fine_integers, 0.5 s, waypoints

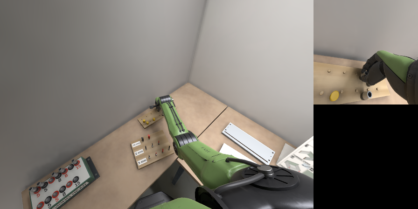R 675 -208 50, 3 0 -100, 99 -12 3, 6, tips 15 37 124, 24 57 125, 6 59 125, -10 40 63. Base. Head -17 49. Camera 125 -23 755, 63 -20 -75, -30 -96 0
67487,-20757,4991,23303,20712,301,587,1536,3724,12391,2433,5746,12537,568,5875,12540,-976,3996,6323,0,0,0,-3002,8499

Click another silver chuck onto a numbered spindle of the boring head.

67308,-20461,11113,23330,20676,306,0,1639,5240,11889,2243,4845,12236,578,4967,12139,-975,4049,5819,-8,0,-1,-2972,8503
